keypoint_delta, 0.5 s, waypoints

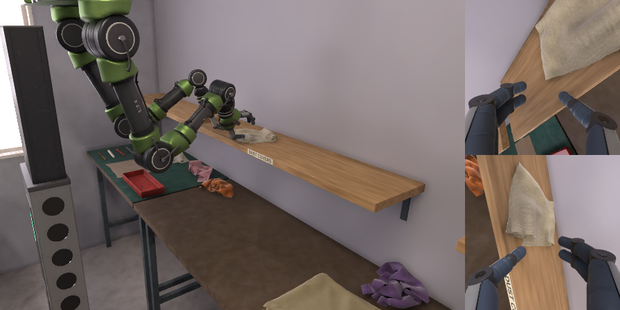R 57 387 1439, 57 50 65, 49 -84 23, 50, tips 0 -34 145, 12 33 147, -12 33 147. L -42 394 1592, 49 68 54, -12 67 -73, 50, tips 0 34 146, 12 -33 147, -12 -33 147. Base. Camera 1607, 0 33 94, 100 0 0

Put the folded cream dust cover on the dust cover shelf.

R500500500498504499502496501t500499501i500500500m500500500 L553490565503508388476588415t500500500i500500500m500500500 B500500500
